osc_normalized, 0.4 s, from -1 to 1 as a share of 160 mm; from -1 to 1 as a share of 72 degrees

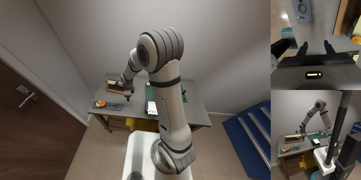R 426 272 115, 0 0 -100, 100 3 0, 58. Base. Head 8 51. Camera -1 160 746, 63 8 -77, 13 -99 0

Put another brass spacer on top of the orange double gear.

[0.131, -0.588, -0.002, 0.000, 0.000, 0.000, -0.06, 0.000, 0.000, 0.000, 0.000, 0.000]
